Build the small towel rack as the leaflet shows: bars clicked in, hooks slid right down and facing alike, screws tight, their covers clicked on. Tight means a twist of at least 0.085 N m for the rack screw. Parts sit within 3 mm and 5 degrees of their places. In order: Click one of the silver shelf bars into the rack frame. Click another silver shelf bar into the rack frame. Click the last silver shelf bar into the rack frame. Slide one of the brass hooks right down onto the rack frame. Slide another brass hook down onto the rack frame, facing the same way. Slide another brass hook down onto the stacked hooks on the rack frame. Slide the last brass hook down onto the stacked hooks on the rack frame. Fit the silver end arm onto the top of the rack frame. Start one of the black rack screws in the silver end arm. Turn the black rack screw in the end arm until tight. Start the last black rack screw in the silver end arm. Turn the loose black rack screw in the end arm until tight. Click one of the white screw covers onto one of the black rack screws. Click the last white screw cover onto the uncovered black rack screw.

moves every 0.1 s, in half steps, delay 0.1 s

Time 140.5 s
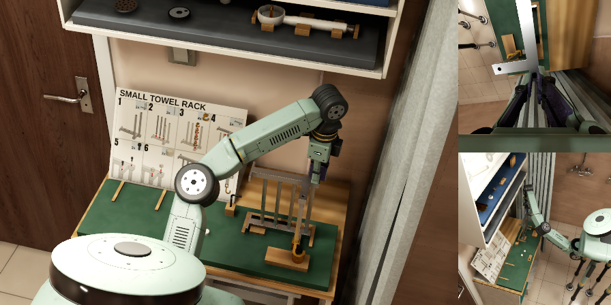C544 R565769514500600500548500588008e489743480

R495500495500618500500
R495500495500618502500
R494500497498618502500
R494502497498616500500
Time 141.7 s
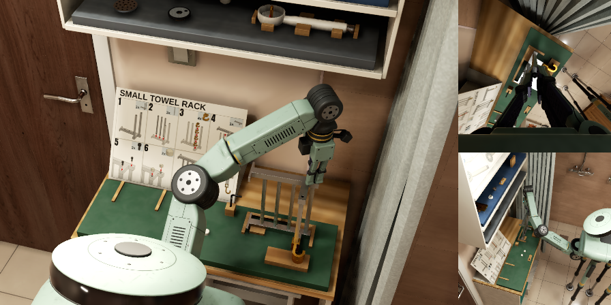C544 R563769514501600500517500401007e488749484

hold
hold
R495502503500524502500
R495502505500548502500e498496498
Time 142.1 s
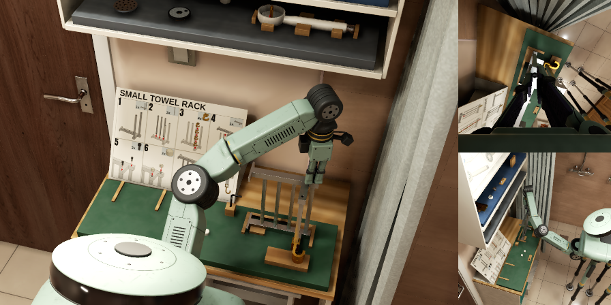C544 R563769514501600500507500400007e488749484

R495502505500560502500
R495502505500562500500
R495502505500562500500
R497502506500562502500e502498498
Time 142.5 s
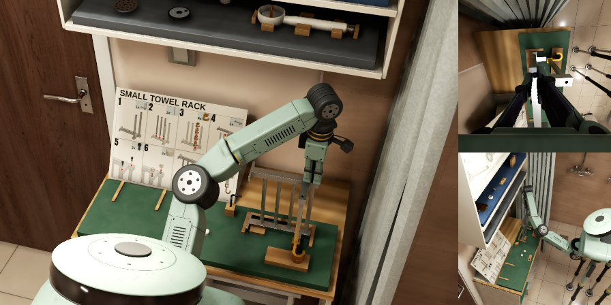C544 R563769515501600500465500406007e488749484

R497502506502562502500
R497502506502560502500
R498500500500486500500
hold
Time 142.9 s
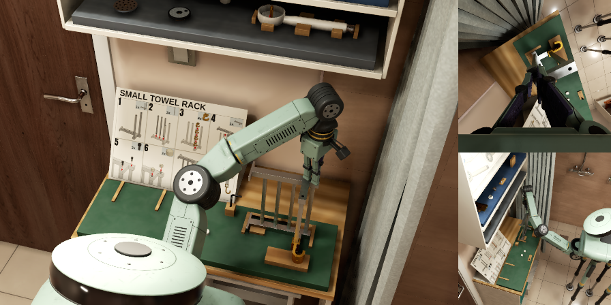C544 R563769515500600500432500427007e489749484

R498500500
hold
hold
R497500504500512502500
R495500505500526502500
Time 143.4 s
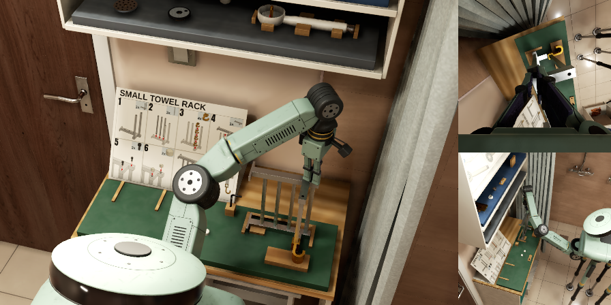C544 R563769515501600500446500416008e488749484

R495500505500534500500
R495500505500532500500
R497500504502522500500
R497502504
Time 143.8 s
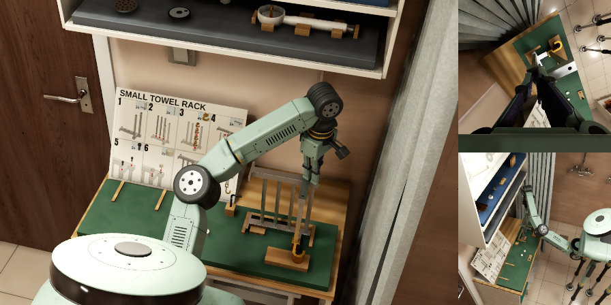C544 R563769515501600499430500429007e489749484

hold
R495500503500500502500
hold
hold
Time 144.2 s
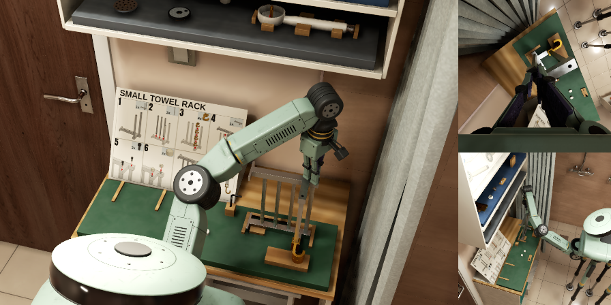C544 R563769515500600500427500431007e489749484

R497502504500512500500e498494498
R497502504500522500500
R495500503500518502500
hold
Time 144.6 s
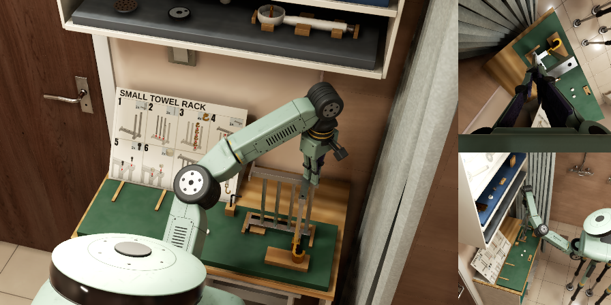C544 R563769515501600499423500437008e489749484

hold
R500500500500500500500
hold
hold
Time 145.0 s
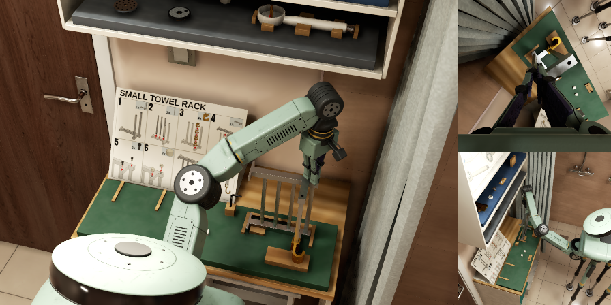C544 R563769515500600499421500439008e489749484

hold
R500500500
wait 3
R500500500500500500514
hold
hold
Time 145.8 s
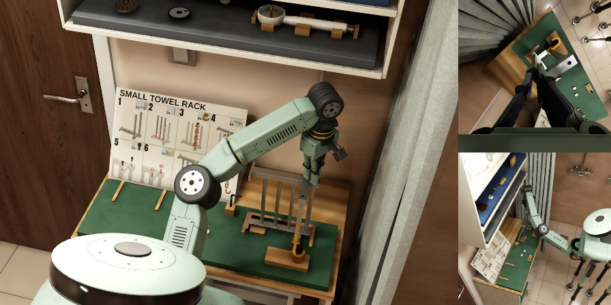C544 R563769515500600499421500439009e489749484

hold
hold
hold
R492488501504498499500
R479476503511490496500
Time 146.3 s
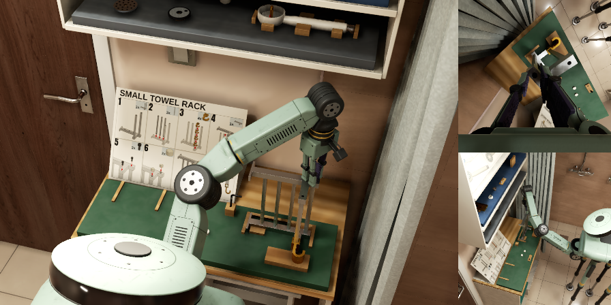C544 R563769515500600499421500439022e489749484

R456464499523472484500
R435458491533456473500
R421458487534448465500e345488490
R421462485531448461500e362510491
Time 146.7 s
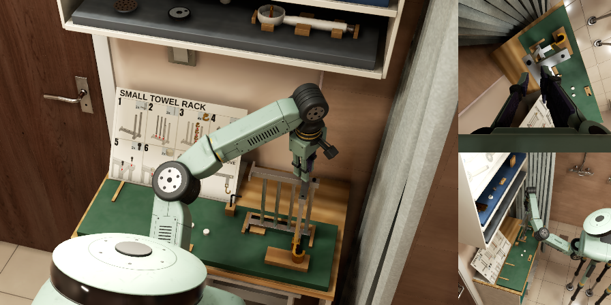C544 R555763515509598516434518427022e472744483

R421474487525446460500e371518484
R416486484518444463500e377516473
R412506481508444467500
R410524481499444469500
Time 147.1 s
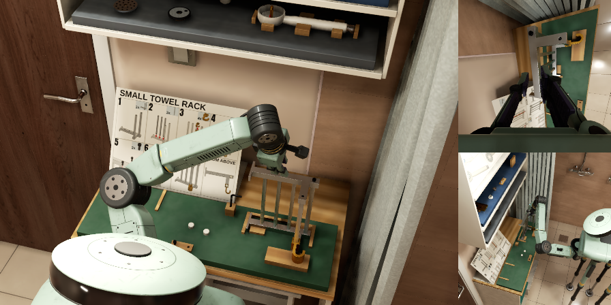C544 R538757511524588541475547415022e444746479

R406542480490440474500
R400556477484436477500
R401566475479436478500
R397574475479434480500
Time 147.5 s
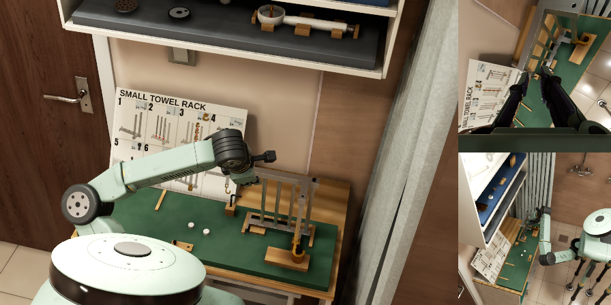C544 R521763508523584548516546413022e424752471

R398576477479434482500
R402578478476434484500e431522438
R408582483474434486500
R411586489469436489500
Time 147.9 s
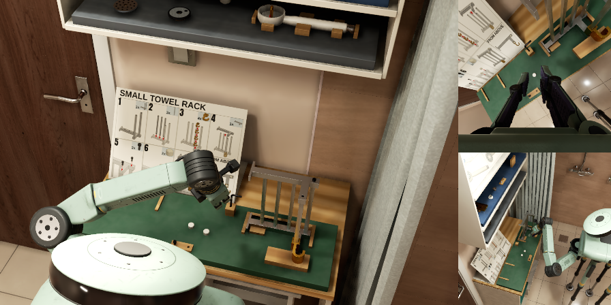C544 R498780502513589544565526429022e407759459

R417592496463440490500
R425594500459440493500
R427598502456440497500
R432598505456442499500
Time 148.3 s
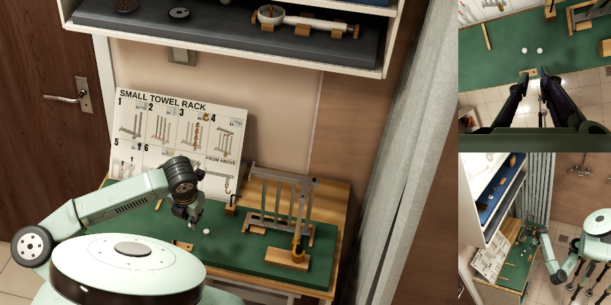C544 R481799500504597525592506461022e398765450

R452590510467458501500
R471576513479474503500
R488544508491488503500
R497518504
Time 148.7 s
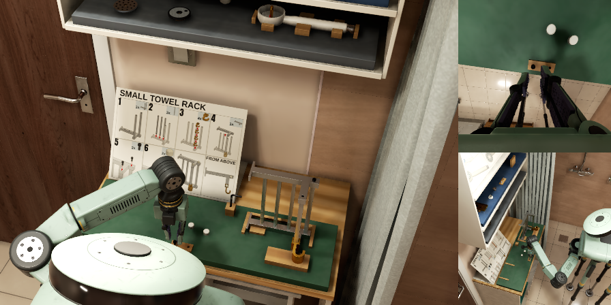C544 R470818502501600501600499491022e396771450

hold
hold
R500500500
hold
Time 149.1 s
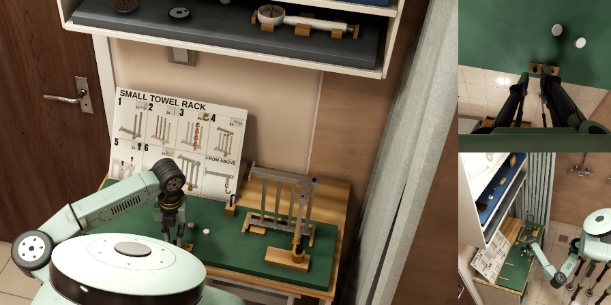C544 R469820503500600500600500493022e397771451

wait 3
R500518502
R502534502
R502530502
R500512500
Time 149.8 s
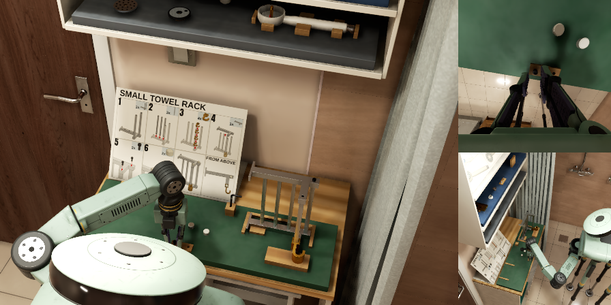C544 R469823503500600500600500493022e396773451

R498502500
R500500500500500500478
hold
R500500500
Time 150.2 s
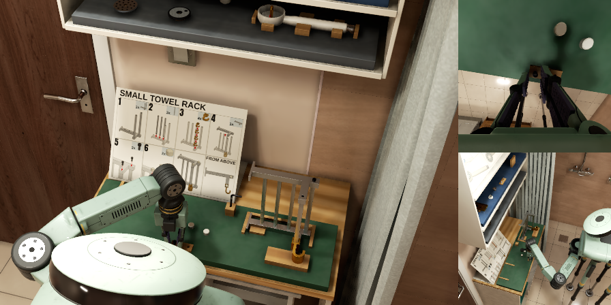C544 R469825503500600500600500493022e396774451

hold
hold
hold
hold
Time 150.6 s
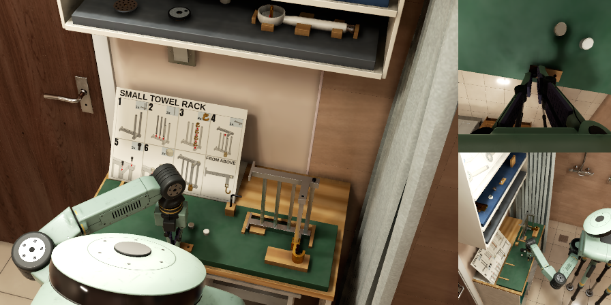C544 R469825503500600500600500493009e396774451

hold
hold
hold
R500490500
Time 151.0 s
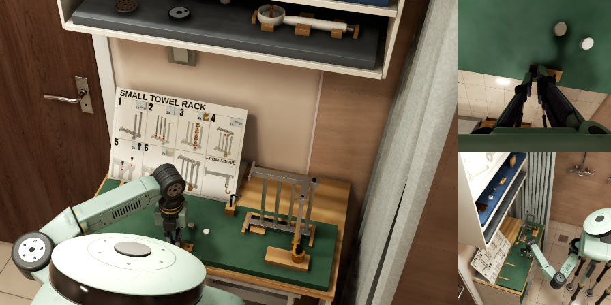C544 R469825503500600500600500493008e396774451

R502474500
R512450498500498500500
R527430494500492500500
R563420488500482498500
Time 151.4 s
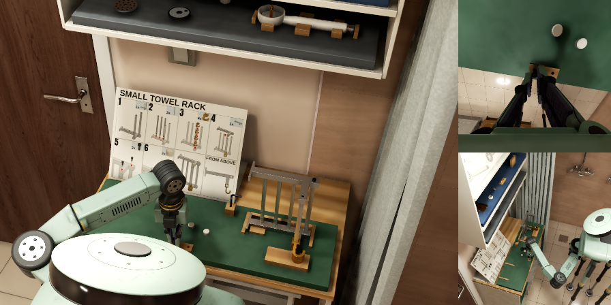C544 R470820503500600500600500494008e397771451

R596426484500474498500
R615428481502468498500e570434552
R617430481502466498500e576450557
R612428482501462496500e580462558
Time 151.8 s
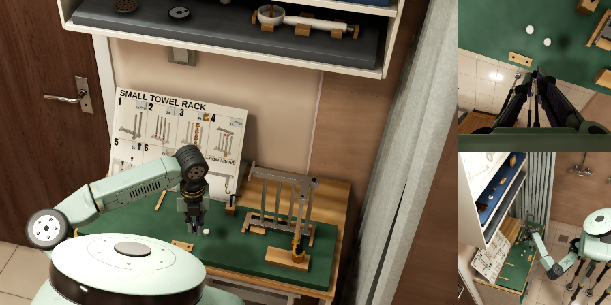C544 R488804500500600501599499511008e408758459

R612424484501456496500e587472561
R612420486501448496500e592468554
R609418488501444496500e599468549
R609416490501442494500e605470542
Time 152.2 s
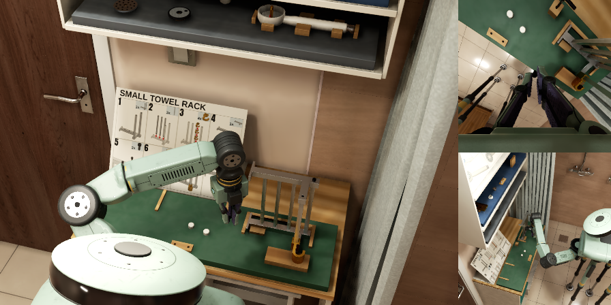C544 R511788497502600502591497541008e426750471

R609418492501442494500e610474535
R608426496501440494500e612468523
R613434501501436494500e618474520
R614452509501434494500e618478510
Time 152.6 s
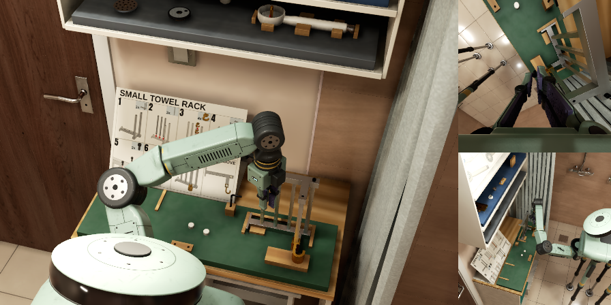C544 R531773495504600503570495571008e449744479

R611468517501434494500e615486503
R583490522496454501500e599498504
R547508522491478507500
R519514517493494507500
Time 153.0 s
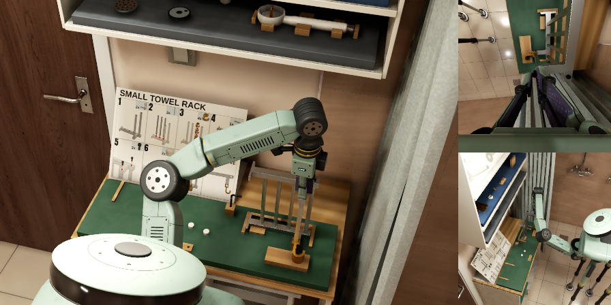C544 R554763496504600505532494595008e473740480

R507508509497498504500
R502502502500500502500
R500500502
hold
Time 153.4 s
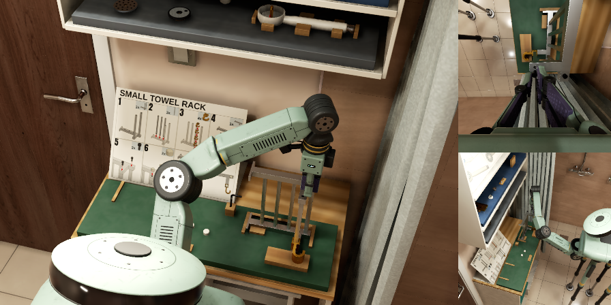C544 R558765499500600500527500596008e478742481

hold
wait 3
R498502500
R494502501
R491502503
